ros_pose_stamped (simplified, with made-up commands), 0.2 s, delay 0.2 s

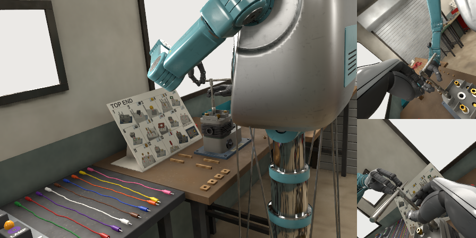R 370 -161 243, 21 98 0, 98 -21 0, 24, tips 15 27 125, 21 66 125, 5 66 125. L 409 -126 299, -10 -33 -94, 26 90 -35, 4, tips 16 -37 124, 24 -56 126, 6 -56 125. Base. Camera -313 937 498, 61 -75 -26, -79 -60 -10
right_pose: {position: {x: 0.3703, y: -0.1610, z: 0.2433}, orientation: {x: -0.550, y: -0.444, z: -0.549, w: 0.446}}
right_gripper: {position: 0.0239}
right_thumb: {thumb_x: 0.0150, thumb_y: 0.0269, thumb_z: 0.1247}
right_index: {index_x: 0.0209, index_y: 0.0658, index_z: 0.1253}
right_middle: {middle_x: 0.0045, middle_y: 0.0658, middle_z: 0.1251}
left_pose: {position: {x: 0.4089, y: -0.1264, z: 0.2987}, orientation: {x: -0.136, y: -0.975, z: 0.175, w: 0.027}}
left_gripper: {position: 0.0038}
left_thumb: {thumb_x: 0.0156, thumb_y: -0.0373, thumb_z: 0.1242}
left_index: {index_x: 0.0242, index_y: -0.0559, index_z: 0.1256}
left_middle: {middle_x: 0.0063, middle_y: -0.0563, middle_z: 0.1252}
base: {forward: 0.0000, left: 0.0000, turn_left: 0.000}

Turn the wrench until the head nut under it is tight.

right_pose: {position: {x: 0.3697, y: -0.1616, z: 0.2434}, orientation: {x: -0.550, y: -0.444, z: -0.549, w: 0.446}}
right_thumb: {thumb_x: 0.0152, thumb_y: 0.0269, thumb_z: 0.1247}
right_index: {index_x: 0.0209, index_y: 0.0660, index_z: 0.1254}
right_middle: {middle_x: 0.0047, middle_y: 0.0656, middle_z: 0.1251}
left_pose: {position: {x: 0.3852, y: -0.1970, z: 0.2990}, orientation: {x: -0.135, y: -0.975, z: 0.173, w: 0.024}}
left_gripper: {position: 0.0041}
left_thumb: {thumb_x: 0.0155, thumb_y: -0.0370, thumb_z: 0.1243}
left_index: {index_x: 0.0245, index_y: -0.0559, index_z: 0.1254}
left_middle: {middle_x: 0.0061, middle_y: -0.0568, middle_z: 0.1256}
